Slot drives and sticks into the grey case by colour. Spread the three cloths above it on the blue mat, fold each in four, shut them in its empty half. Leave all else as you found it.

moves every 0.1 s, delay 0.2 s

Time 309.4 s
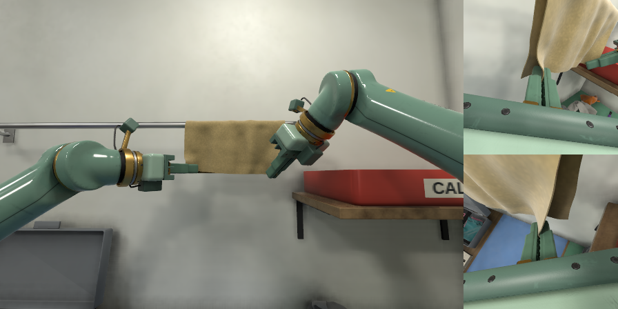C494 R522500363455560566583500556002e576514281 L478499365570501571571499430002e401542284 E500494

R501482481503498502500 L498484475491501500500
R500481480503498502500 L498483475490500500500
R501481478502498502500 L498483474490500500500
R501481477503498503500 L498482474492500500500
R500480477504497503500 L499481475493500500500
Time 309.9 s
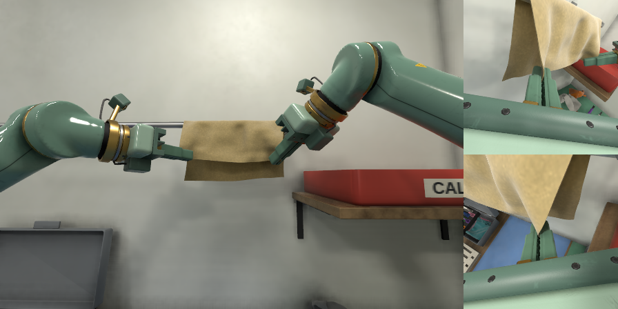C494 R522491353452555568581500558002e582512277 L477491353571512570571487431002e398533280 E500494

R500479478504497503500 L500481475494501500500
R499478477504497504500 L499481475495501501500
R500478476504497504500 L498480475495500500500
R500479475504496504500 L499480475494500500500
R500480474505496504500 L499482474494500500500
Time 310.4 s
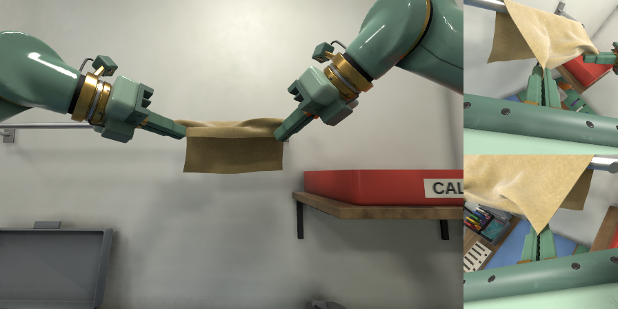C494 R522480340445546569578500562002e588510273 L476480340571520568570479432002e398523275 E500494

R500481475505497504500 L499483474495500500500
R499483474504497504500 L498484474496500500500
R499485473504497503500 L498486473496500500500
R500486473504498503500 L498488473
R500486472503498504500 L499488472498500501500
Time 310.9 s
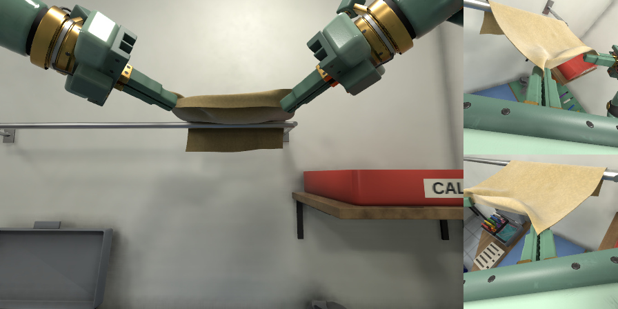C494 R522471326438536569574500567002e594509269 L475472326571526565571473434002e399515270 E500494

R499487472503498503500 L499488471
R499488472503499503500 L499489471499500500500e500493493
R499489470503499503500e504502499 L498490470498500500500e502496498
R499490470504498503500e503503501 L499491470e502495497
R499491473503498503500e504501498 L499493472499500500500e501495496
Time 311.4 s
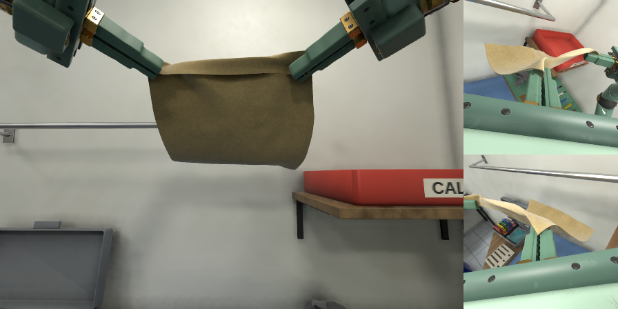C494 R522464311434528570572500569002e597509266 L475466311571529565571471435002e399511266 E500494

R499492475503499503500 L499494474499500500500e502496497
R499495480502499502500 L499496480e502495497
R500497485501499502500 L499497486499500500500
R500498492 L499498492
hold
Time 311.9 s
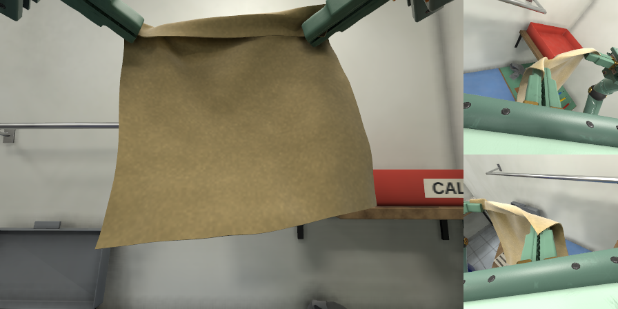C494 R521461299431521569571501570002e599509265 L474463299571529564571470436002e399509264 E500494

hold
hold
B497504500
B491513500
L497498497500500500500 B484523500
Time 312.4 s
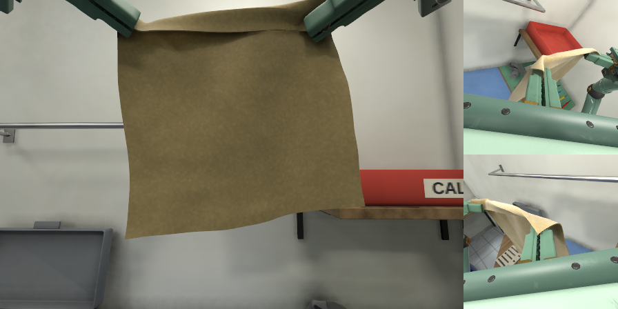C494 R521461299431521569571501571002e599509264 L474463299571530564571470436002e398508263 E500494

B478532500
B475537501
L499500499 B474539501
B475538500
B478533500
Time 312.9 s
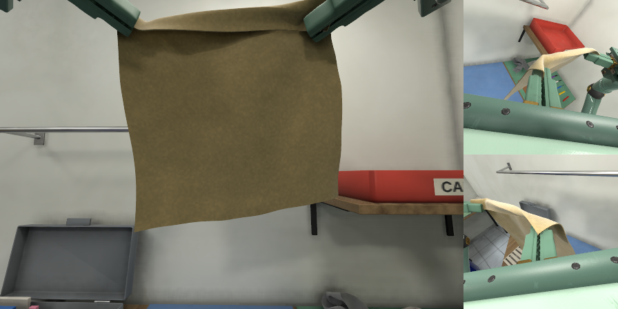C494 R521461299431521569571501571002e600509265 L474463298571530564570470436002e399508263 E500494

B483525500
B490515500
hold
hold
hold
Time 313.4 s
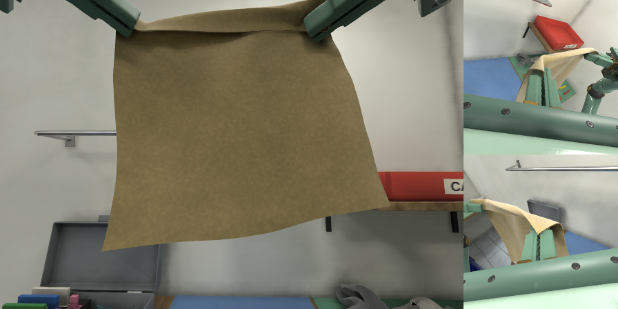C494 R521461299431521569571500571002e600509265 L474463298571530564570470436002e399509264 E500494

R500498498501500500500
hold
hold
E500501
E500513
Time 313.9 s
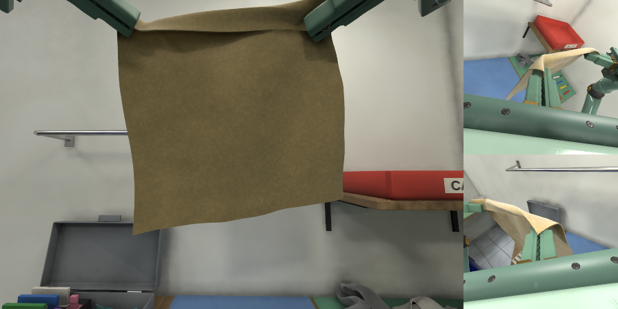C494 R521461299431521569571500571002e600509265 L474463298571530564570470436002e399508263 E500494

E500539
R500499499 L500499499 E500573
E500604
E500626
E500634
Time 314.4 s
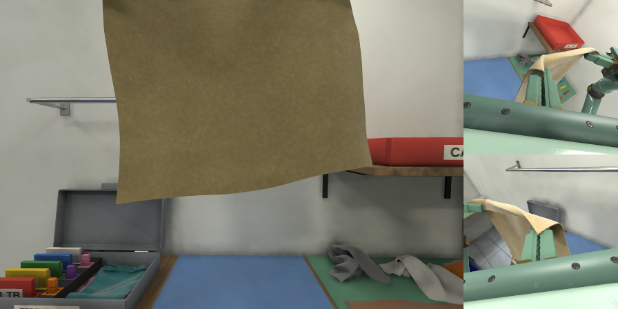C509 R521455297431521569571500571002e600503263 L474457297571530564570470436002e399503262 E500509

E500627
E500606
E500573
hold
hold
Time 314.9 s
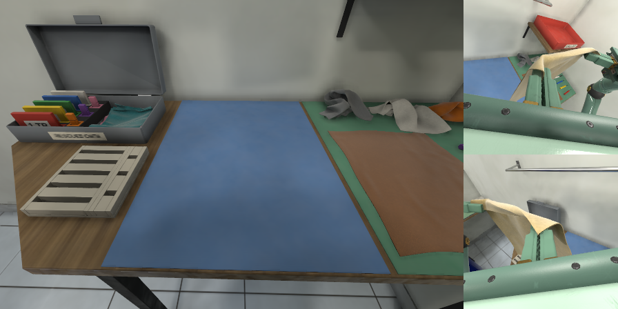C545 R521441300431521569571500570002e600489265 L474443299571530564570470436002e399488265 E500545

hold
hold
hold
hold
hold
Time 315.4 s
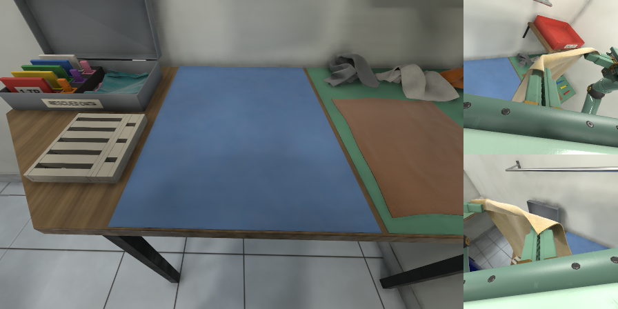C549 R521440300431521569571500570002e600488266 L474442300571530564570470436002e399487265 E500549

hold
hold
hold
hold
hold
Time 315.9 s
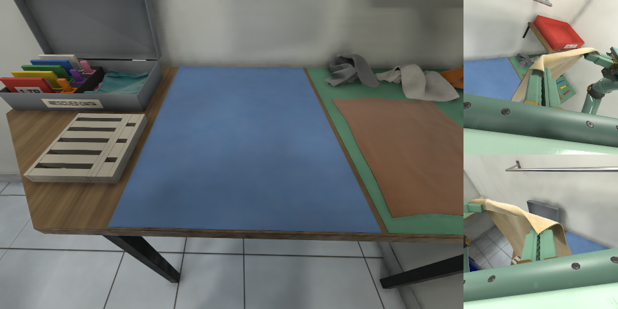C549 R521440300431521569571500570002e600488266 L474442300571530564570470436002e399487265 E500549

hold
hold
hold
hold
R501505505498500500500 L500505505498500500500
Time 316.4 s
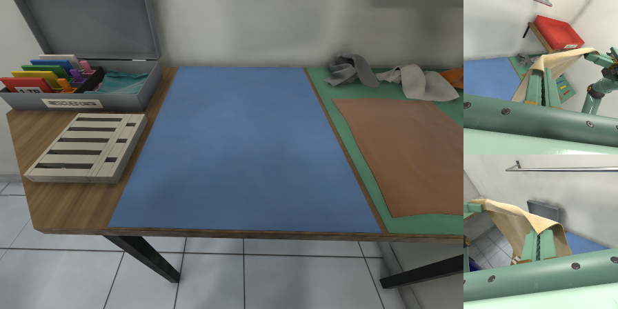C549 R521440300431521569571500570002e600488266 L474442300571530564570470436002e399487265 E500549

R501512511496501500500 L501512511496500500500
R502519518494501500500 L502518518495500500500
R503523521492501500500 L502521522493500500500
R503525522492502500500 L502523523493500500500
R502525522492502500500 L502524522493500500500
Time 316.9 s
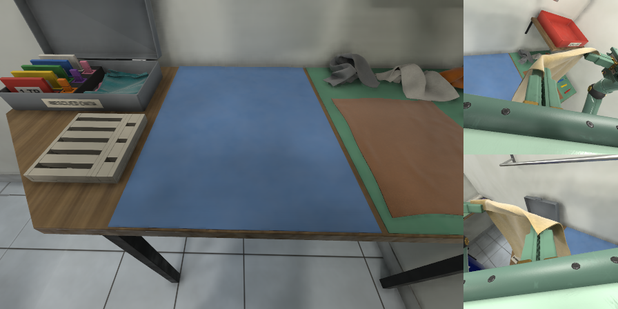C549 R522448308432527568572506569002e601492269 L475449308571535561570465438002e399491269 E500549

R501525522492501500500 L501525522492499500500
R501525521492501500500 L501525522492499500500
R502526520491502500500 L501525521493500500500
R502526520491502500500 L501524520493500500500
R501527520492502500500 L501525520493500500500
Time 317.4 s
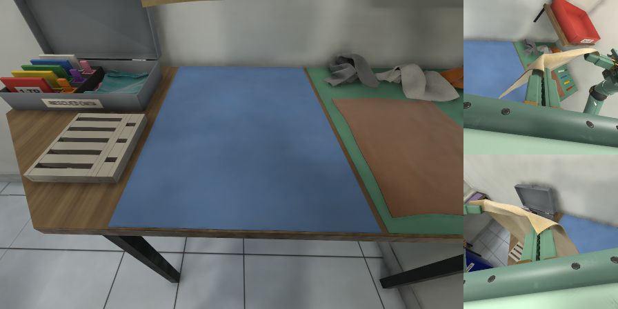C549 R523462320434537565574517565002e601499274 L476463320571543556570457444002e399498275 E500549

R501527519492502500500 L501526520493500500500
R501527519492502500500 L500526519493500500500
R501527518492501500500 L500525519493500500500
R501527518492501500500 L500525519493499500500
R501527519493502499500 L500527519494499500500
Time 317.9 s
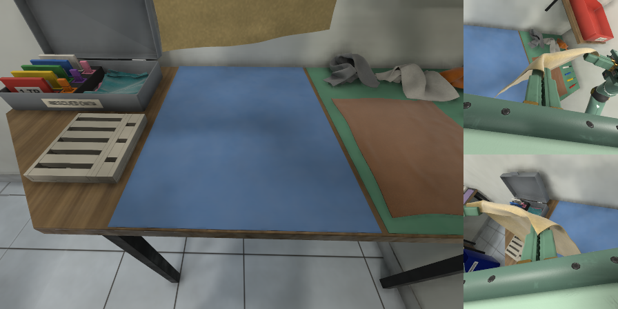C549 R523477331436547560576527560002e602505278 L477478331571550549570449450002e399506280 E500549

R500528518493502499500 L499527518494500500500
R500528517493502499500 L499527518494500500500
R500529517493502499500 L500527518494500500500
R500529517492502499500 L500528517494500500500
R501529516492502499500 L500528516494500500500
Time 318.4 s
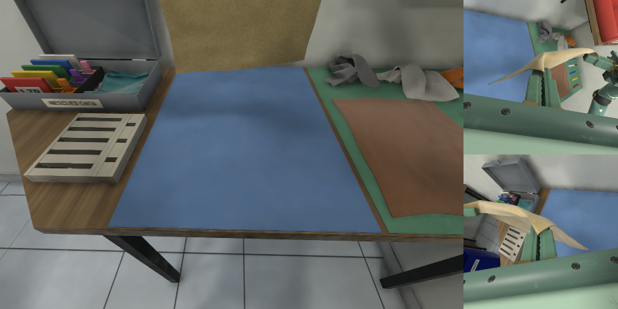C549 R523493342438556555578534553002e600511282 L477494342571556543570444457002e400513284 E500549

R501529514493502499500 L500528515494500500500
R501530513493501499500 L500529514494500500500
R500531513492501499500 L499530513494499500500
R500531508491501500500 L499529509493499501500
R501528503490500500500 L500527504493500501500
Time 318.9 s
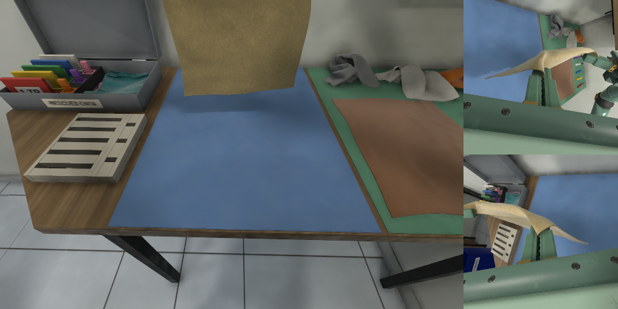C549 R523510351441565547580540545002e598517285 L477510350571560536570439464002e401521287 E500549

R501516500 L500516501496500500500
R500505500498500500500
R500499499
hold
hold
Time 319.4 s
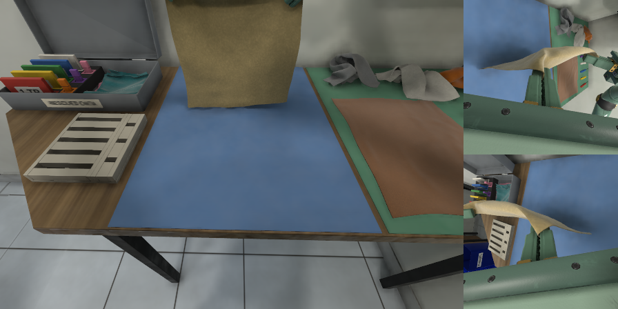C549 R523518352440569541580544541002e597521286 L477518352571563532571437468002e402524288 E500549

hold
hold
R500498499 L499499499
hold
L499499499
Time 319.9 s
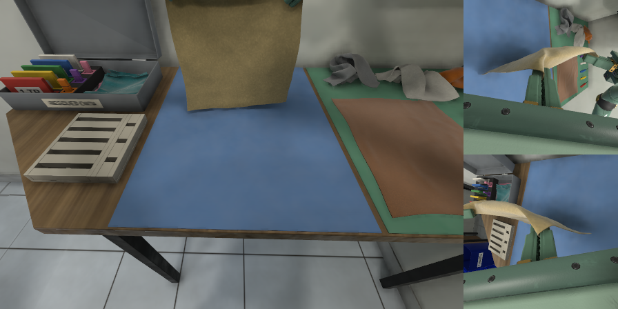C549 R523518352440569541580544541002e597520286 L477518352571563532571437468002e401524287 E500549

hold
hold
R501511488493500500500 L501510488495500500500
R501523477487499500500 L502522478491500500500
R501526475487499501500 L501526475491500500500
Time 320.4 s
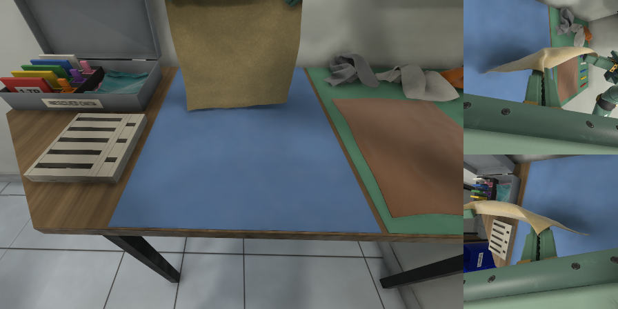C549 R523520350440571538580546540002e598521286 L477520350571564530571436470002e400525287 E500549

R500525474488498501500 L500525475491500500500
R500524473489498502500 L501524475491501500500
R500523474490498502500 L501524474492501500500
R500523473490498502500 L500524473492500501500
R500522472490498501500 L500523473492500501500
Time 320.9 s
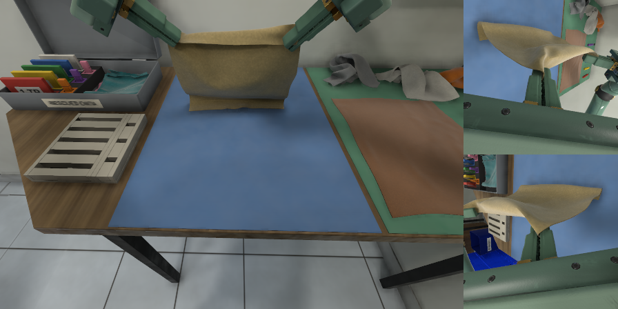C549 R523534336438575520577555531002e604529284 L477534336571568520570432480002e393534283 E500549

R500522472490498501500 L500522473492501500500
R500521473490498502500 L500522473492501500500
R500521472490498502500 L500523473492500500500
R500521473491498501500 L500522474494500500500
R500521473492498500500 L500522473495500500500
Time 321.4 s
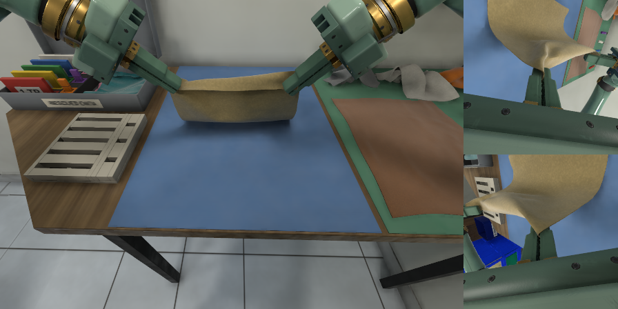C549 R524546322435576504575563523002e610538280 L477547322571570510571430490002e387542278 E500549

R500520472493498500500 L501522473495500500500
R501520472493498500500 L500521473495501500500
R501519472493498500500 L500520473495501500500
R500519472493498500500 L500520472495500500500
R500518472493498500500 L500519472495500500500
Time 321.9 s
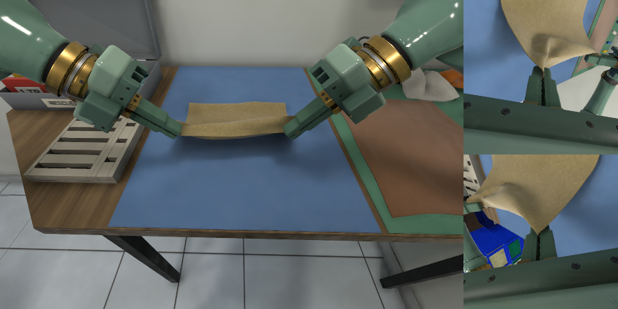C549 R524558307435576492574565516002e615545275 L477559307571570503570429496002e381549272 E500549

R500516471494498500500 L500518472
R500515471496499500500 L500516472498500501500
R500513472497499500500 L500513472
R500511474497498500500 L500511474
R500508480 L500508480
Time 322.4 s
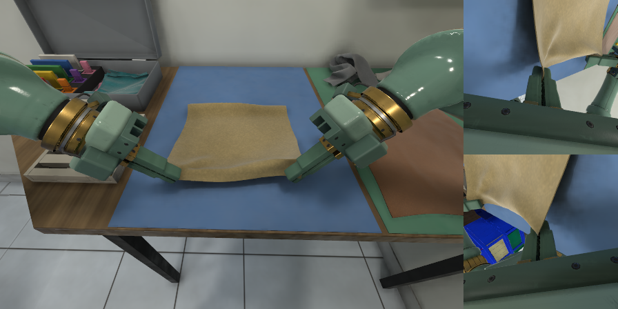C549 R524568291435574483574567512002e620551269 L477568292571571500571429500002e376553264 E500549

R500505486498499500500 L500505486
R500502492 L500503492
R500500497
hold
hold
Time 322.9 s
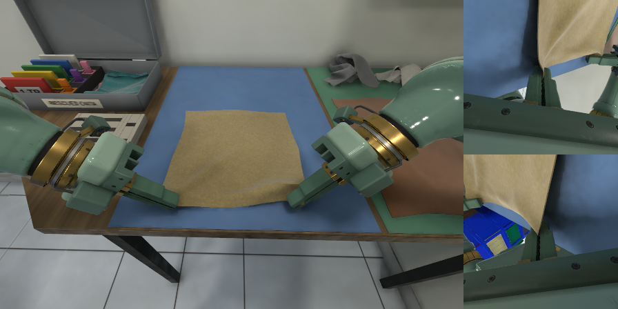C549 R524571285436574480573567511002e621552266 L477571285571571500571429500002e374554261 E500549

hold
hold
R500500500 L500500500
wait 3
R500499499500500500512 L500499500500500500512
hold
R500499500
hold
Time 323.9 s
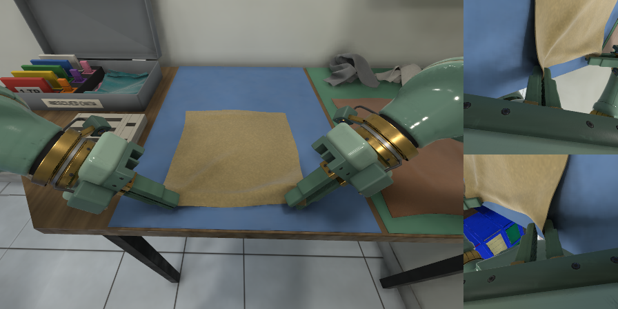C549 R524570285436574480573567512014e621552266 L477571286571571499571429500002e374554261 E500549

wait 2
R501499499
R502499499 L498499499
R507497498 L493497499
R514495497 L486494499
R520492497500500500504 L481491499500500500504
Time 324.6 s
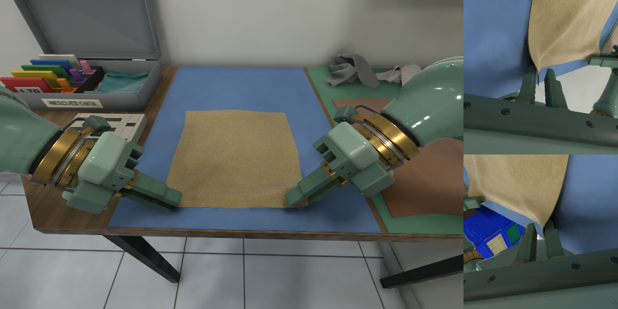C549 R524570285436574480573567511014e622552265 L477571285571571499571429500014e373553260 E500549

R523488497500500500500 L478488499
R521482499500500500508 L479482500500500499509
R514476501 L485476499
R507479502 L492479499
R503490500 L497490499
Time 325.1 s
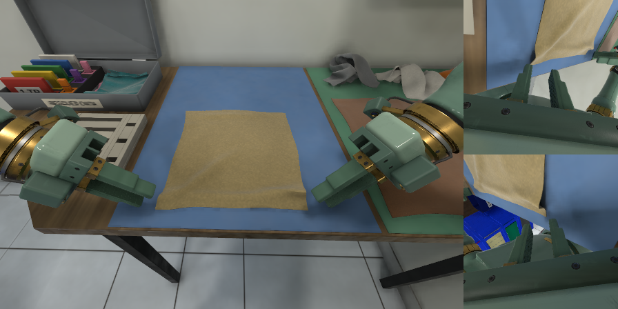C549 R535563284435574480573567511026e627547258 L466564286571570500570429500026e368547251 E500549

hold
hold
hold
R496498508501502498500 L506499500500501503500
R493496517503504495504 L511499500500501507504
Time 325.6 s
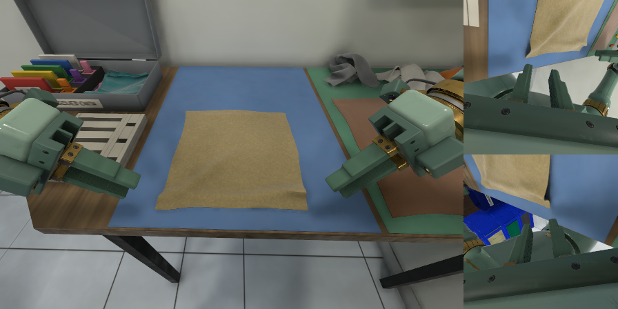C549 R536559284436574480573567511026e627546258 L465560285571570500570429500026e368546251 E500549

R490496525504505492500 L516500501500500510500
R487495530504506491500 L519500501501500512500
R485496533505507490500 L520500501501500514500
R485497532505507490505 L519501501500499514505
R485498532505507490500 L519501500501500513500
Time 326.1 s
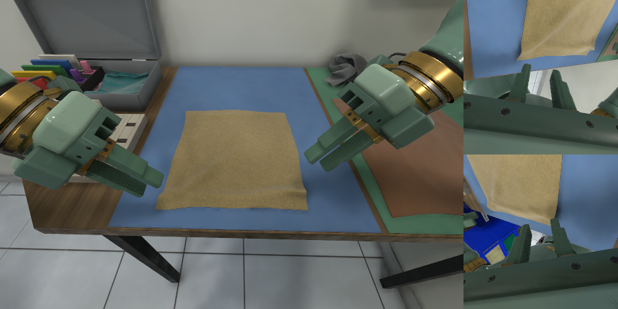C549 R530557299446583491583555508030e618542272 L473560286556583499583444500030e379544270 E500549

R485499532505507490500 L518500501501500513500
R484500532505506490500 L517500500500500513500
R483501531504504490504 L517501500500500511503
R481502530503503490500 L517502501501500510500
R480503531502502489500 L517502501501500510500
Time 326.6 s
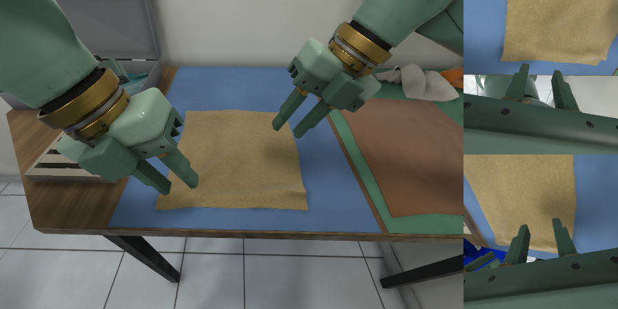C549 R522557316462592502592538502039e603533285 L483561287535594500594465500038e397534286 E500549

R480505531502501489500 L517503501500500509500
R479506531502500489503 L517505501500500509504
R479507530501500490500 L516506500501500509500
R480508528502501490500 L514506500501500509500
R482510525502501490500 L513507500500500509500
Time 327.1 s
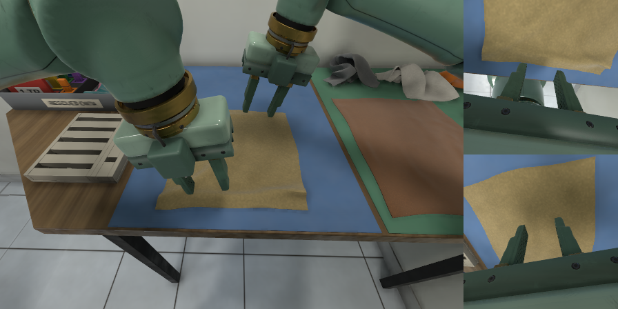C549 R510560333481598504598519501042e580524294 L493564288517599500599483499042e414526293 E500549

R485512523502500490500 L512509500500500509500
R489514519502500491500 L509512500500500507500
R492515514501500494503 L507513500501500505503
R494516510501500496500 L505514499501500504500
R497514506501500497500 L504512499
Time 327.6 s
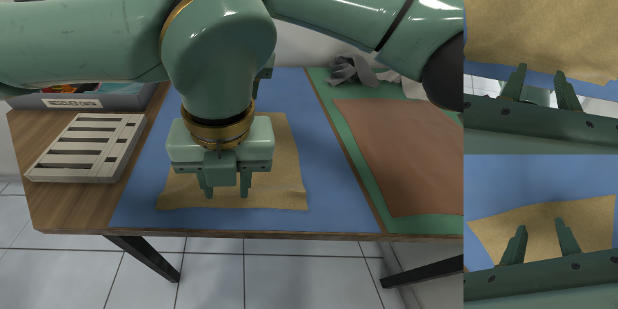C549 R503568345498600505600502500045e559522296 L499570288502600500600498499045e426523296 E500549

R498507502 L502507500500500501500
R500502500
L500499499500500500497
L500499499500500499496
hold
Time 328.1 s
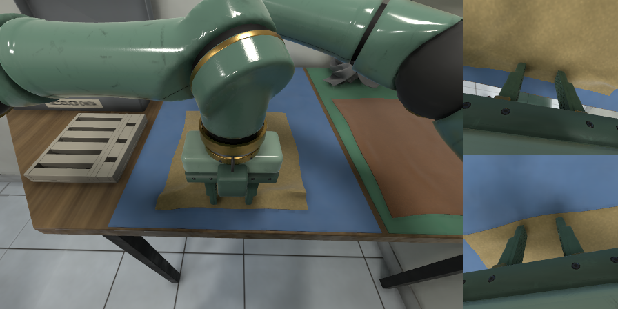C549 R502572347500600506600500500045e556524297 L499574288499600500600501499042e429524297 E500549

L500499499500500500503
hold
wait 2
L500500500
R500501499 L500501500
R500502500 L500501499
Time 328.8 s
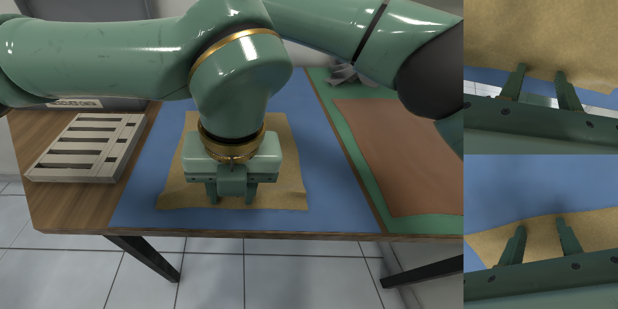C549 R502572347500600506600500500045e556524297 L499574288500600500600500499044e428524297 E500549

R500502500 L500501499
R500501499 L500502499
R500501499500500500497
R500501499 L500501499
hold
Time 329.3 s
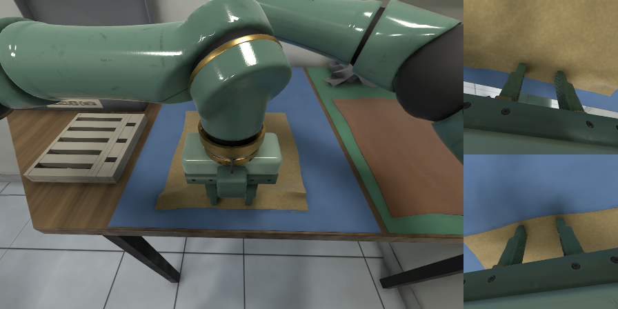C549 R502573347500600506600500500044e556524297 L499575288500600500600500499044e428525297 E500549

R500501500
hold
hold
R500501499500500500503
hold
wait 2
